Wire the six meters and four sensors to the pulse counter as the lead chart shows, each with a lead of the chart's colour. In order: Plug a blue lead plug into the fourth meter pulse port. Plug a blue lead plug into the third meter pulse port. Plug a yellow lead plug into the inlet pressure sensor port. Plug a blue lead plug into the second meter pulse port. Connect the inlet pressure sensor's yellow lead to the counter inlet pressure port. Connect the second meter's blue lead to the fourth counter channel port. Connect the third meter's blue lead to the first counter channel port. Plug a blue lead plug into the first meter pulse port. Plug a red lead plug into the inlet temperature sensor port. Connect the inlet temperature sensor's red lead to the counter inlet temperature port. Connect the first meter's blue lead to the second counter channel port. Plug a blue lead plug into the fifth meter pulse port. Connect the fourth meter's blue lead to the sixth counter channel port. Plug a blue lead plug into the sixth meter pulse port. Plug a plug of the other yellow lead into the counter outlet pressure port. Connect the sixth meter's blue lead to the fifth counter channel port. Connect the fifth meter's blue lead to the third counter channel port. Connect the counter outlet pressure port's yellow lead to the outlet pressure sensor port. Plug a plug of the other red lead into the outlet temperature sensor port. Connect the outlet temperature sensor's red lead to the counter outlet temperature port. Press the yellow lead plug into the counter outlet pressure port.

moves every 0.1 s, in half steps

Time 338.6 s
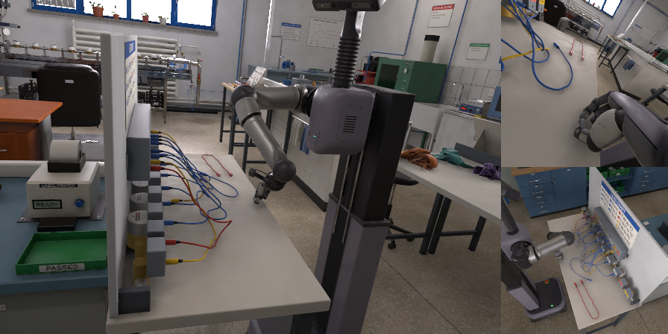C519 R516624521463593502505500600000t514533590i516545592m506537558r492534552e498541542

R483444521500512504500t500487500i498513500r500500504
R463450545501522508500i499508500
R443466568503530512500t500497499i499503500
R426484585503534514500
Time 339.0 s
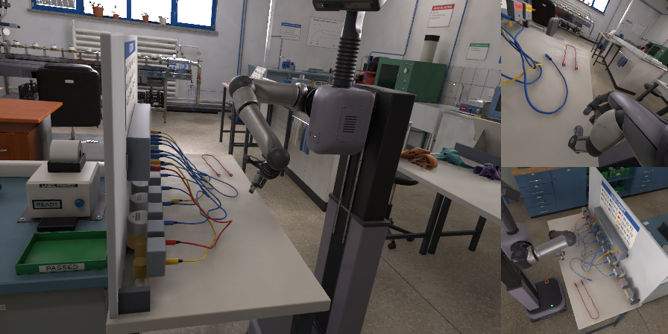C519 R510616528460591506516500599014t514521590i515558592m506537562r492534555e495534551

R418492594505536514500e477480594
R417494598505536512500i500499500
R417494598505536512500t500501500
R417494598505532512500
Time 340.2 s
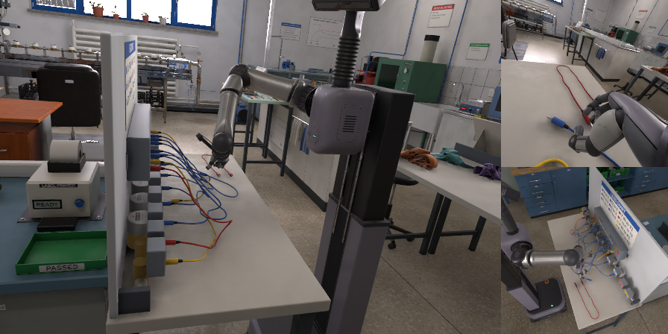C519 R473616571454585526550500587012t514522590i514557592m506537562r492534556e493527587

hold
hold
hold
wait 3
R504498496
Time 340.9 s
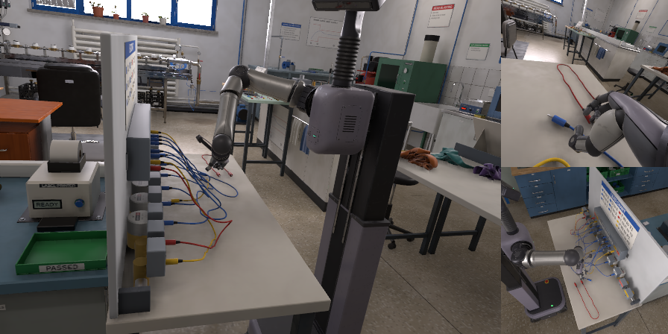C519 R473617571454585526549500587012t514522590i514557592m506537562r492534556e493528587

hold
hold
R502498498500502500500
hold
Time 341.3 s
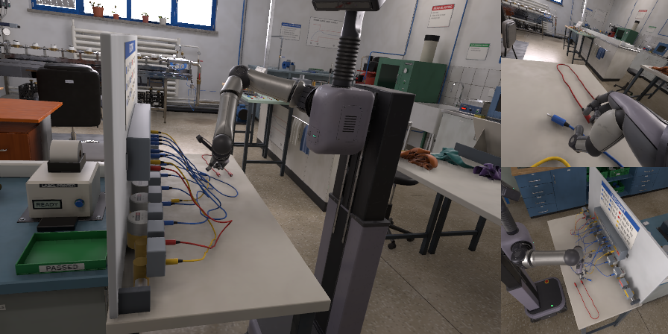C519 R473617571454585526550500587012t514522590i514557592m506537562r492534556e493528586

hold
R493506509500494500500
R483516517500490500500
R474526524500488500500
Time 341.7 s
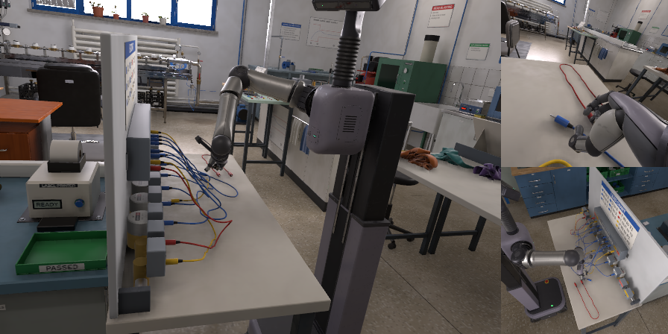C519 R472618572454585525548500588012t514522590i514557592m506537562r492534556e493528587

R470532524500488500500
R471532518
R479530512t500503500i500496500
R488522505t501504500i501495500
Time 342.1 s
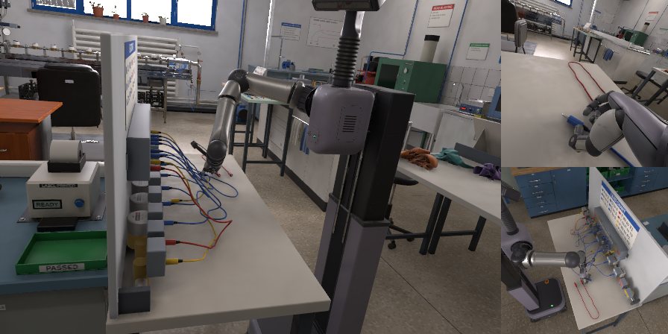C519 R466625576453585523543500590010t514523590i514555592m506537562r492534556e492532587

R496516500
R500508500t501503500i501495500
Rt500502500i500495500
Rt500502500i500495500
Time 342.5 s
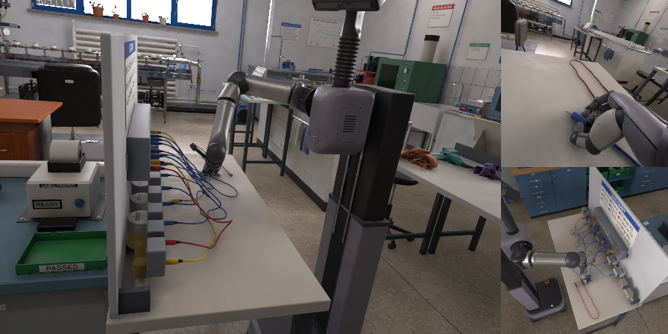C519 R466627576453585522543500590004t515527590i515549592m506537562r492534556e492533587

Rt500498500
R502498498t500504498i501495497m500500499r500500499
Rt501511494i502490493m500500497r500500497
R502494498t502516491i503487490
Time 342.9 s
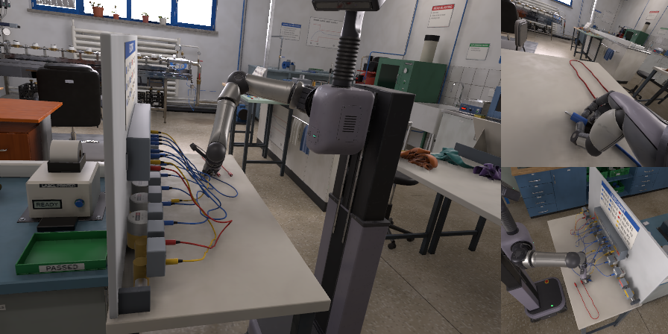C519 R466627576453585522543500590002t515527590i516547591m506537560r492534554e492533587

R502486498t502515492i503488492m500500497
R502474498t502516492i503486491m500500497r500500498
R502464498r500500498
R502454498i503485491m500500497r500500498e507478518
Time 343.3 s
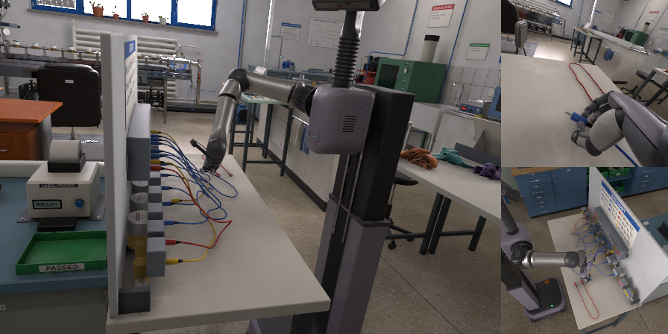C519 R466623576453585522543500590002t515528590i516547591m506537557r492534552e493531588

R502450500r500500498
R502454500
R502464500m500500498r500500498
R502478498
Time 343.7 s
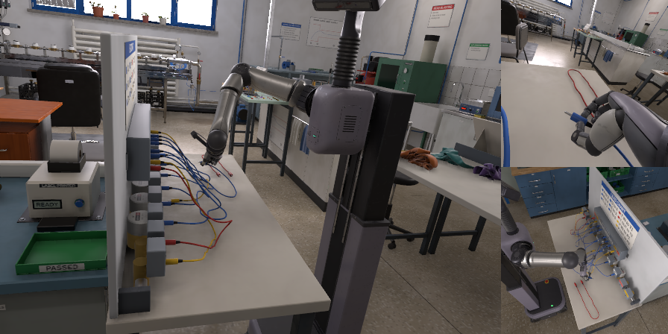C519 R466615576452585522543500590002t515528590i516547592m506537555r492534549e494526591

hold
Ri503485490m500501498r500501498
hold
hold
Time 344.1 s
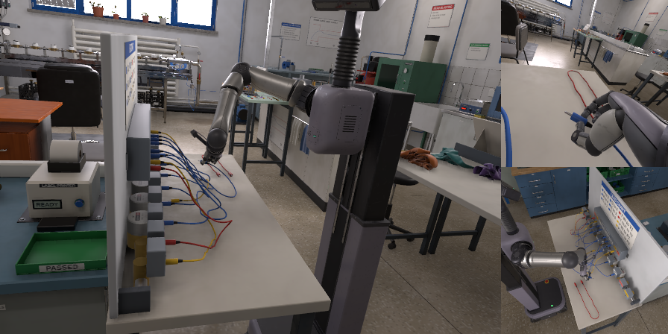C519 R466614576453585522543500590002t515528590i516547592m506538553r492535548e494526592

R502490498
R502474498
R502442498
R500412498
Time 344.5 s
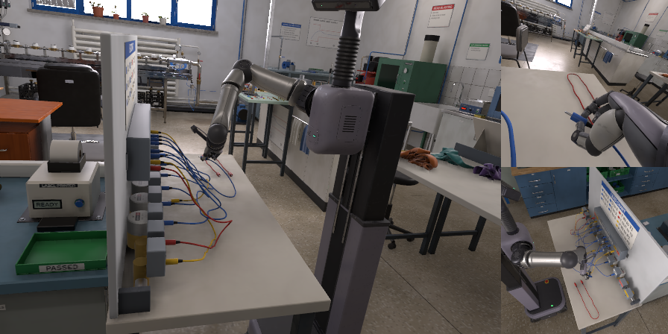C519 R465608576453585522543500590002t515528590i515547592m506538553r492535547e495523593

R500392494
R499388484
R493406458502500500500
R485428431
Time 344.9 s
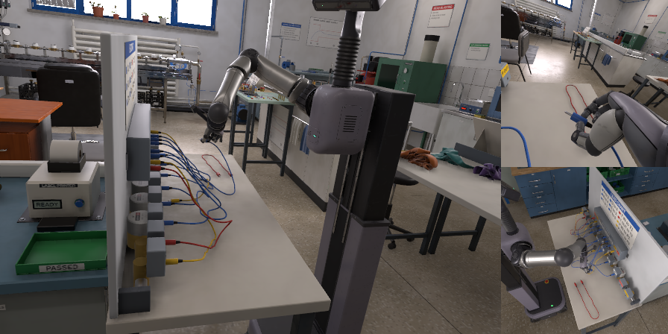C519 R465590572452585522543500590002t515528590i515547592m506538553r492535547e500513596

R477448403
R472458390e489482401
R472464382500498500500e492488392
R472466382498496500500e502486390
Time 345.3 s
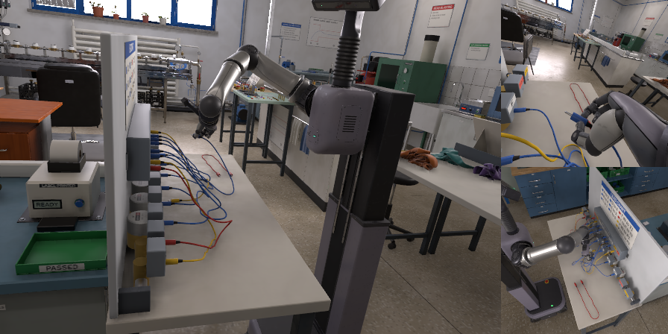C519 R459583553453585523543499591002t515528590i515547592m506538553r492535547e498509580

R474466382496486500500e509488399
R474464384494474498500e512490415
R474464384492466497500
R472464386492462497500
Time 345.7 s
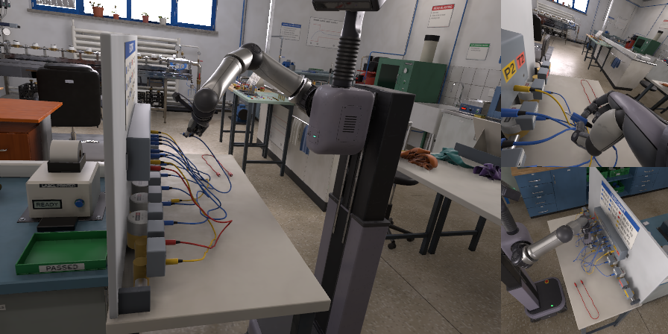C519 R454577531452587512528502596002t515528590i515547592m506538553r492535547e500508563

R472466388492460497500
R472466388492458497500
R472474394492458495500
R473488406492458495500
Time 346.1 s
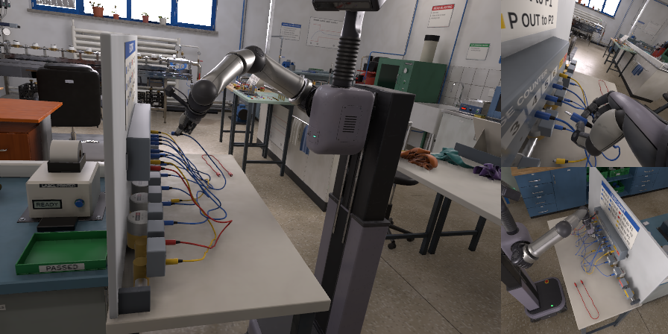C519 R448571511453588496504506600002t515528590i515547592m506538553r492535547e502510553

R473520434494462494500
R475550462494466496500
R481554483496478498500
R490540495498488498500
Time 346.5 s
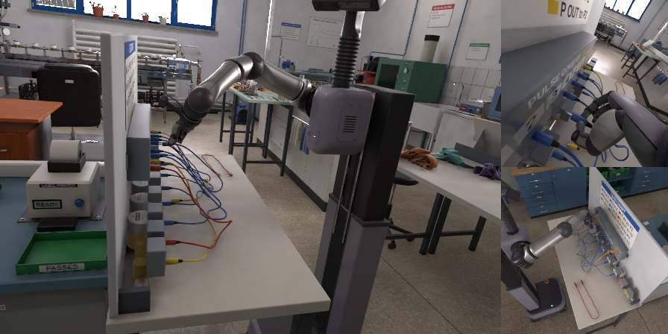C519 R444579504458589485486510598002t515528590i515547592m506538553r492535547e501515549

R496522498
R500510498
R502504500
hold
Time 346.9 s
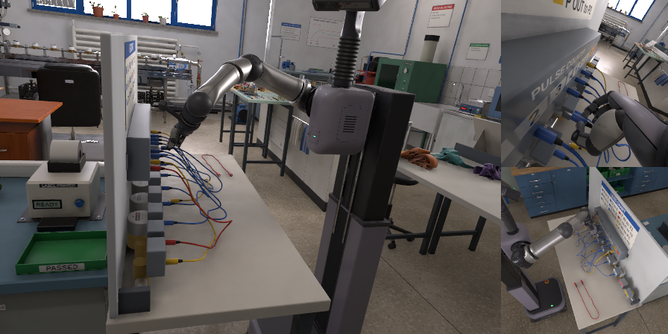C519 R444581503458590484484510598002t515528590i515547592m506538553r492535547e500517549

hold
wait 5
R502498502
hold
hold
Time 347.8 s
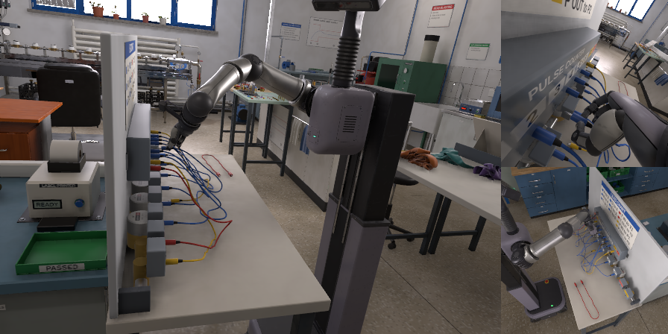C519 R444581504458590484484510598002t515528590i515547592m506538553r492535547e500517549

hold
R492494499498498502500
R484492497t503516490i504485489r500501500
R480494495
R480498495
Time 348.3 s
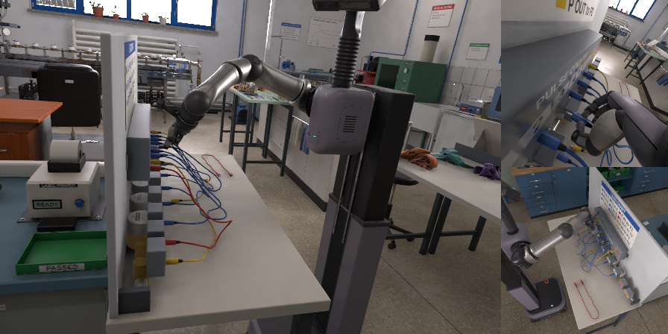C519 R441581504458589483484511598002t515528590i515547592m506538553r492536547e500517549

R482498495
R484498495
R490498497
R492498497
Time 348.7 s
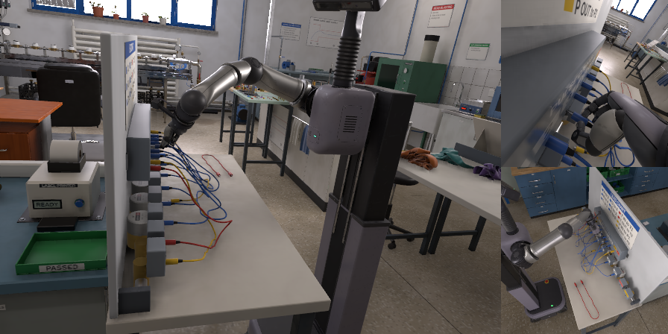C519 R439580503458589483484510598002t515529590i515547592m506538553r492536547e500519547

hold
hold
R500500500
R506500502
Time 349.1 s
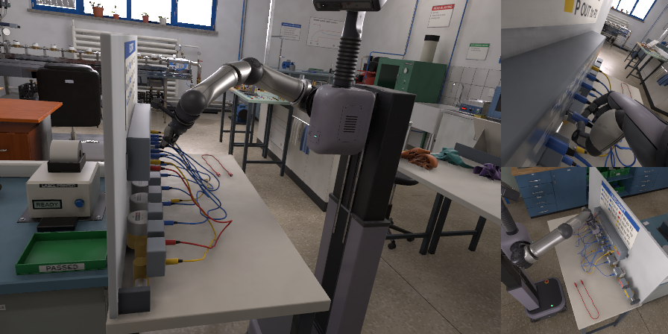C519 R439580503458589483484510598002t515529589i515547592m506538553r492536547e500519547

R512500503
R516498503
hold
R510496501
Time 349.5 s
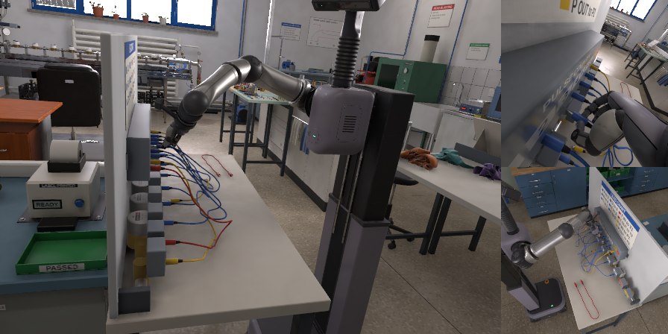C519 R441581503458589483483510598002t516528590i515547592m506538553r492536547e500518549

hold
hold
R502500500
hold
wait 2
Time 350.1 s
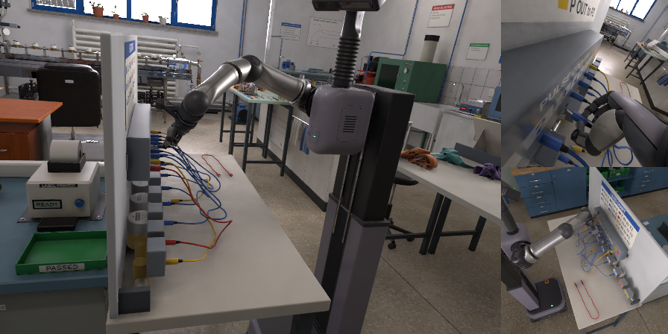C519 R441581503458589483484510598002t516528590i515547592m506538553r492536547e500518549

R502500500501496492500t502515492
R500502498503492486500
R496502496
R490502497
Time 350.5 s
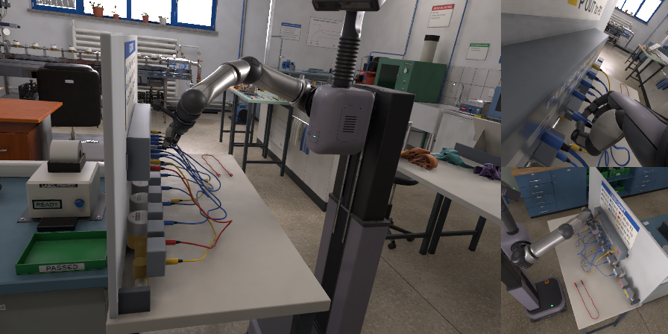C519 R441581503464592483481510598002t516528590i515547592m506538553r492536547e499519549

R486500495
R484498495
R490498497
hold
